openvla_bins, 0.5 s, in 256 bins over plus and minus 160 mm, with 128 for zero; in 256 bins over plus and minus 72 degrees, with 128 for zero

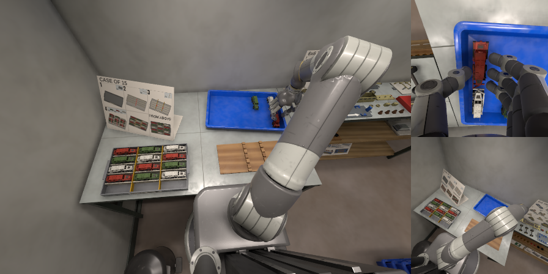R 430 -134 906, 0 54 84, -100 -5 3, 28, tips 0 -27 175, 30 24 178, 0 25 178, -30 25 178. Base. Head -5 57. Camera 770, 0 -54 -84

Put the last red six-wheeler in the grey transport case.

128 139 144 128 128 128 48 128 128 128 128 128 128 128 128 128 128 128 128 128 128 128 128 128
